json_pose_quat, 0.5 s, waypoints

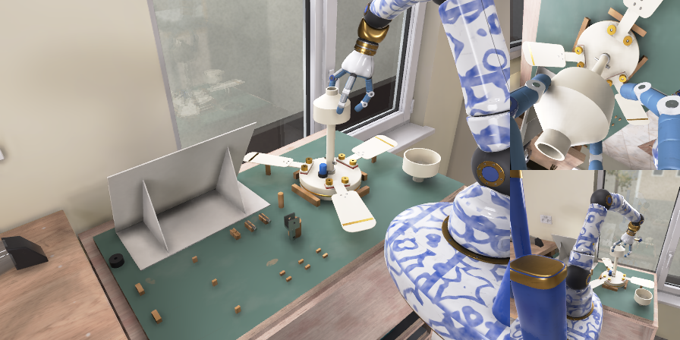R 539 -99 302, 15 28 -95, -99 2 -15, 98, tips 0 -65 147, 37 21 146, -54 33 147. Base. Camera -175 692 733, 72 -47 -52, -58 -81 -8
{"arm": {"position": [0.539, -0.099, 0.302], "rotation": [0.154, -0.697, 0.699, 0.045], "gripper": 0.098, "thumb": [0.000, -0.065, 0.147], "index": [0.037, 0.021, 0.146], "middle": [-0.054, 0.033, 0.147]}, "base": [0.000, 0.000, 0.000]}

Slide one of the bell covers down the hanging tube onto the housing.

{"arm": {"position": [0.539, -0.099, 0.293], "rotation": [0.160, -0.697, 0.698, 0.044], "gripper": 0.083, "thumb": [0.001, -0.053, 0.148], "index": [0.037, 0.021, 0.147], "middle": [-0.043, 0.017, 0.147]}}
